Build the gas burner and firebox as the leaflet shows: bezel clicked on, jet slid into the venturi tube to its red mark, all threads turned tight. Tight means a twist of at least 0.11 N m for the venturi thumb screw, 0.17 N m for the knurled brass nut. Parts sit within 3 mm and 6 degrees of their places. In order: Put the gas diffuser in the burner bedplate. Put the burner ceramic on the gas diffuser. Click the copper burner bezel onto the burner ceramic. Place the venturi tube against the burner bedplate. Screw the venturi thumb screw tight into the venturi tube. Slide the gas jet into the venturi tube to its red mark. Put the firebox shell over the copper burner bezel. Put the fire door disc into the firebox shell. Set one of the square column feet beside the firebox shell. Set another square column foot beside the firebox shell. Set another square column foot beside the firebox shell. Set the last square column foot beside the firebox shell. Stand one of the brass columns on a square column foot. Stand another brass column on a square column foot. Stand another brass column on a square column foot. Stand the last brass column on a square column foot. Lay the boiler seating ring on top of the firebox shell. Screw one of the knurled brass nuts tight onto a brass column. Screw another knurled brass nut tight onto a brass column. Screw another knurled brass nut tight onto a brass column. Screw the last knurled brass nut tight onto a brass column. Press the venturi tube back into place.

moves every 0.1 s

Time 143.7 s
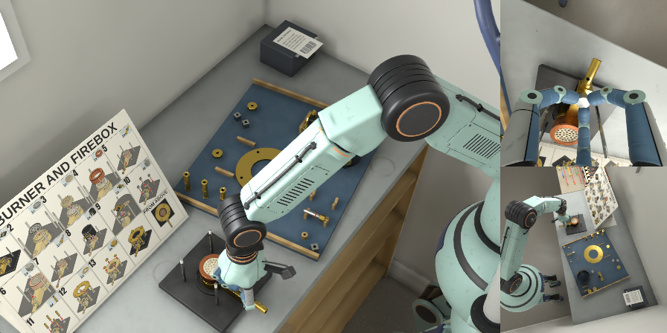C551 R496792405501600500425500434015t500484632i513508632m488508632e558672422

R500499499500520500500
R500499499500520500500
R500499500500520500500t500512492i485491488m514491489
R500499500500520500500t500514491i483490486m516490487
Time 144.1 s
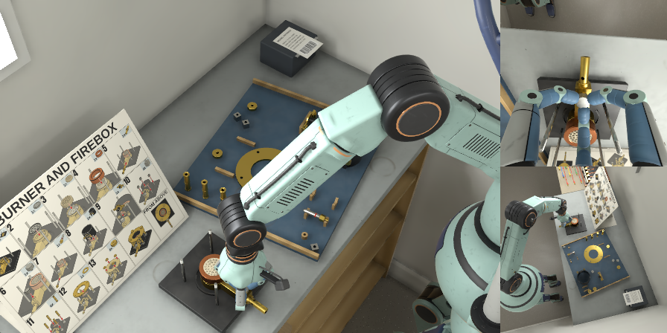C551 R496792405501600500408500461015t500484632i513508632m487508632e558672422

R500499499500520500500t500515490i483489485m517490486
R500499499500520500500t500513491i484490487m515491487
R500499499500520500500t500512492i486490488m514491489
R500499499500520500500t500514490i484489486m516490486
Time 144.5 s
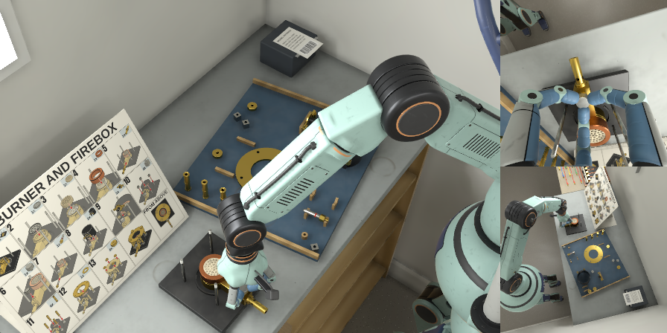C551 R496792405501600500401501487015t500484632i512508632m487508632e558672422

R500499499500520500500t500515489i482488484m518489484
R500499499500520500500t500516489i481488483m519489484
R500499499500519500500
R500499499500511500500
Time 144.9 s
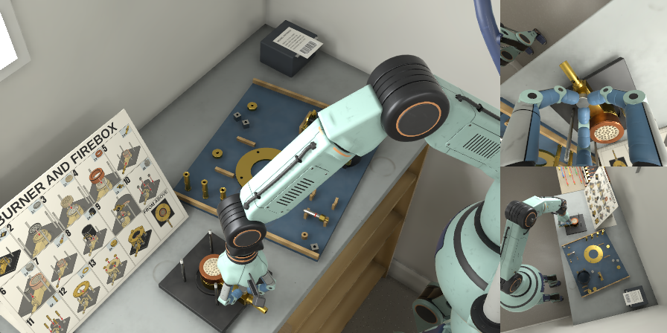C551 R496792405501600500402501518014t500484632i512508632m487508632e558672422

R500499499500504500500
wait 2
Rt500512492i485490488m515491488
Rt500504498i494496497m506497497
Rt500499500i501500500m499500500
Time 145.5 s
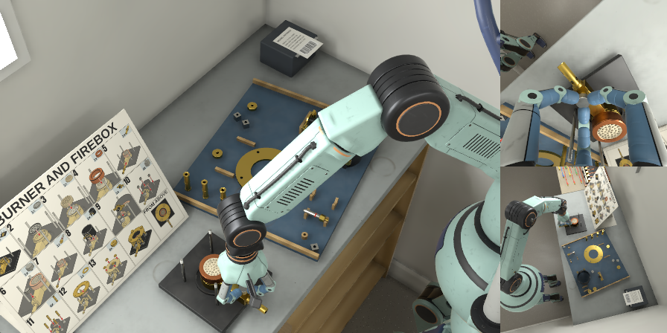C551 R496792405501600500403501525015t500484633i512508632m487508632e558672422

Rt500497500i503502500m497502500
R500500499
hold
R501500500500499500500
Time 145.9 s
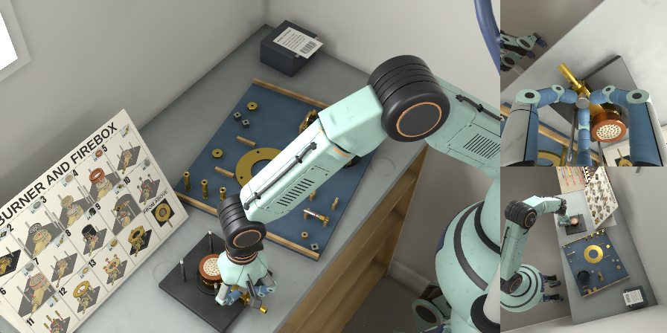C551 R496792405501600500403501524021t500481633i515510632m484510632e558672422

R501500500500498500500
R500500500500493500500
R500500500500475500500
R500500500500457500500
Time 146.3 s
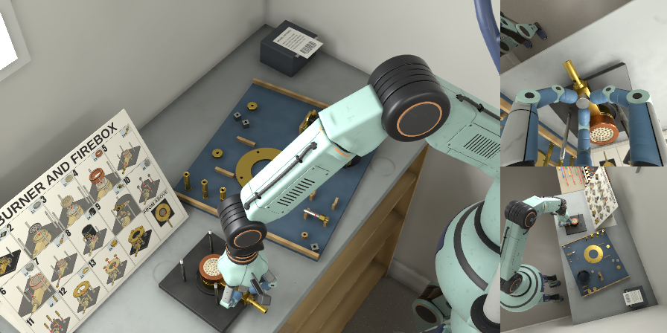C551 R496792405501600500400501497021t500481633i515510632m484510632e558672422

R500500500500449500500
R500500500500448500500
R500500500500447500500i501500500
R500500500500450500500t500506500i497497501m503497501
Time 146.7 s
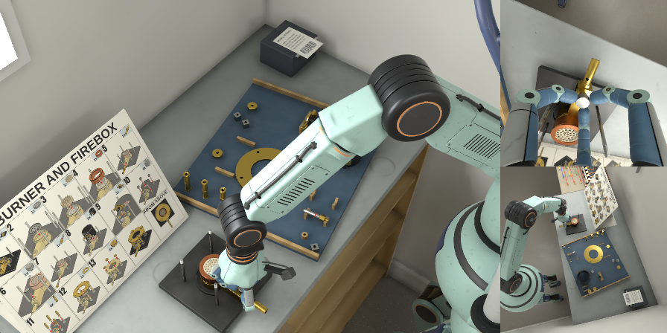C551 R496792405501600499433500426021t500481633i516510632m484510632e558672422

R500500500500469500500
Rt500500499i496497500m504497500
Rt500501499i499499499m501499499
R499501500t500507495i491495493m509495493
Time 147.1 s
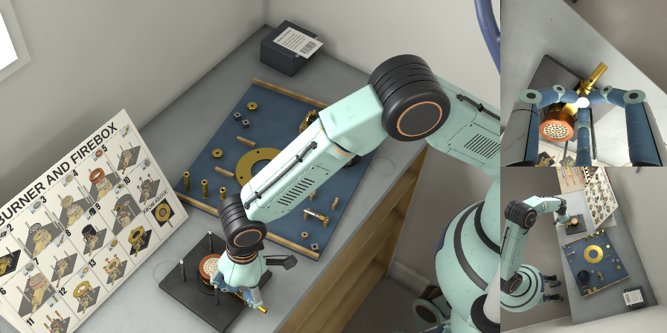C551 R496792405501600499447500415017t500482633i513507633m486508633e558672422

Rt500514492i484491487m516491487
Rt500518488i479488482m521488482
Rt500516489
Rm520488483
hold
Ri480488482
R499500500500501500500
R499500500500508500500
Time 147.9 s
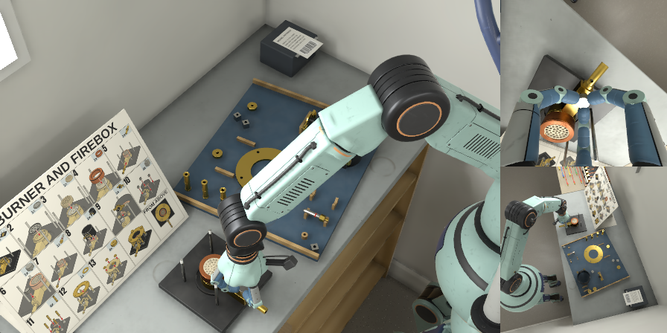C551 R496792405501600500446500416014t500484632i513507632m487508632e558672422

R500500500500516500500
R500500500500520500500
R500500500500521500500
R500500500500521500500
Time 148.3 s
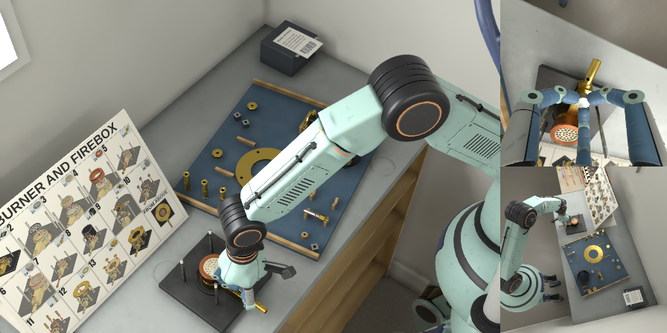C551 R496792405501600500428500431014t500484632i513507632m487508632e558672423

R500500500500520500500
R500500499500520500500
R500500499500520500500
R500500499500520500500
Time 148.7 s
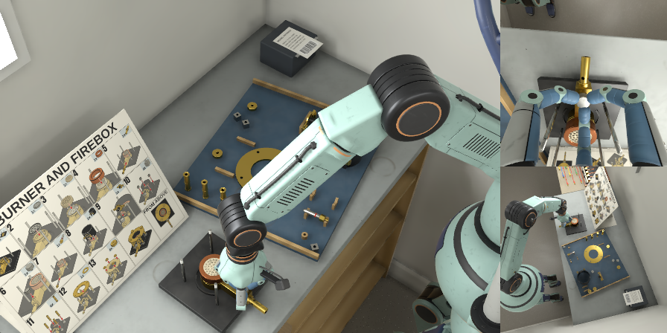C551 R496792405501600500408500460014t500484633i514506632m488508632e558672422

R500500499500520500500
R500500499500515500500m518486483
R500500499500510500500
R500500499500508500500
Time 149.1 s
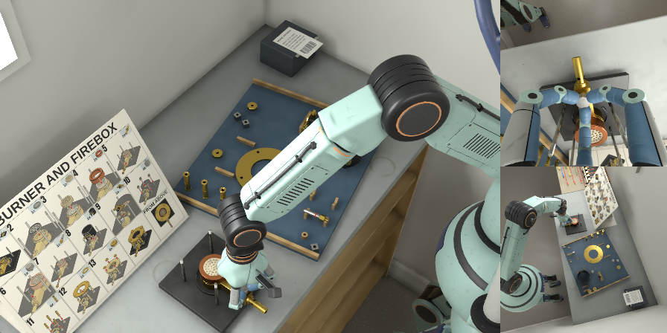C551 R496792405501600500402501482015t500484633i514505632m489509632e558672423

R500500499500507500500i478491482m517484483
R500500499500507500500
R500500500500500500500
hold
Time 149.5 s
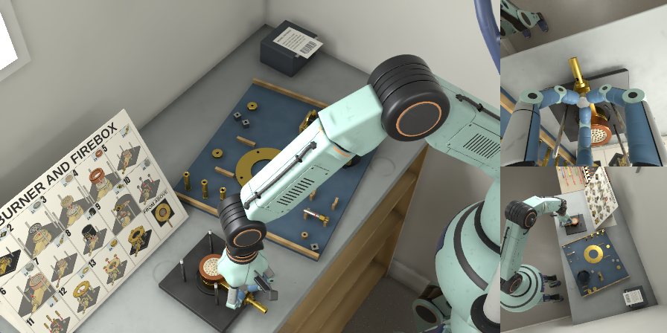C551 R496792405501600500401500488015t500484633i514505632m489509632e558672423

hold
Ri478492482m516483483
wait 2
R500500500500501500500
R500500500500503500500
R500500500500504500500
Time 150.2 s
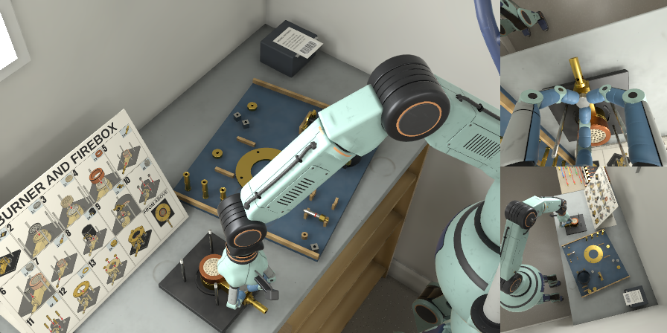C551 R496792405500600500401500488015t500484633i514505632m488509632e558672423

R500500500500502500500t500516488i477493482m515482483
hold
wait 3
R500501500
Ri477494482m515481483
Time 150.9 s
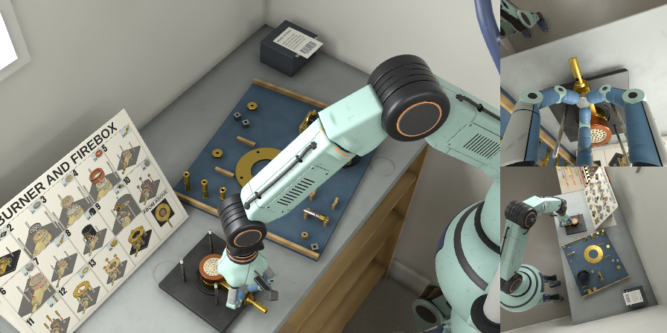C551 R496792405500600500401500490015t500484633i514505632m488509632e558672423

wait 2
Rt500511493i485494489m512487489
Rt500503498i496499498m503496498
Rt500498500i501501500m499501500
Rt500496500i503502500m497502500
Rt500495500i504502500m496502500
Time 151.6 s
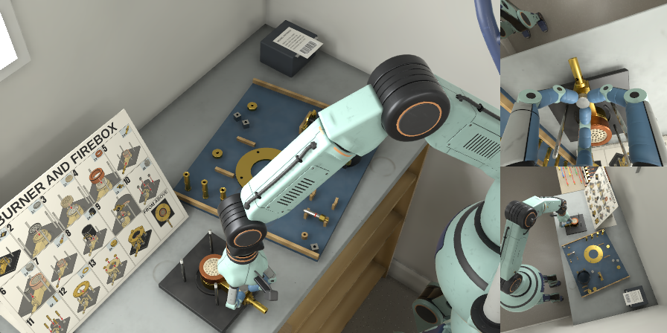C551 R496792405500600500401500490019t500482633i516506632m487510632e558672423

Ri503502500
Rt500499500i502502500m497501500
Ri501502500m498500500
Ri500502500m498499500
hold
Ri500501500
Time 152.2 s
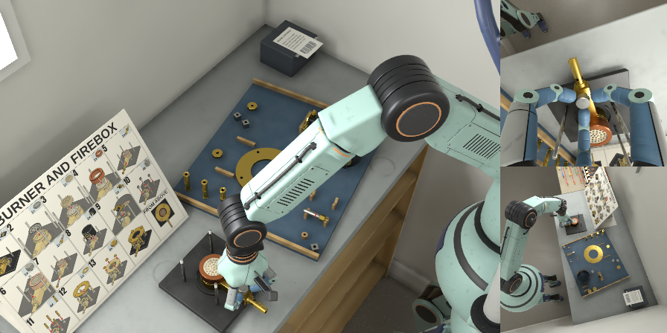C551 R496792405500600500400500490026t500479633i518510633m482511632e558672423

hold
hold
R500492500
R500482500
R500470500
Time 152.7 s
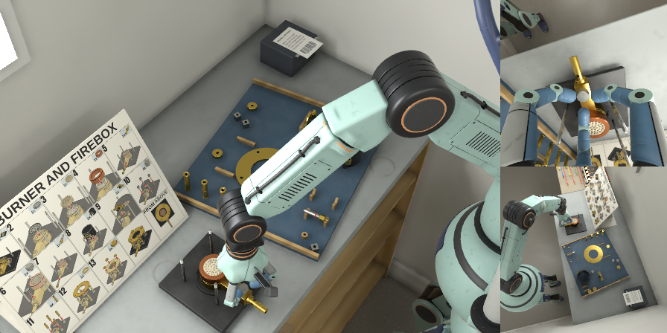C551 R496788405500600500400500490026t500479633i518510633m482511632e560670423

R502462502500503500500t500494500i505503500m495503500
R511462513500515500500t500491500i507505500m492504500
R522466525500530499500t500493500
R531477535500542499500
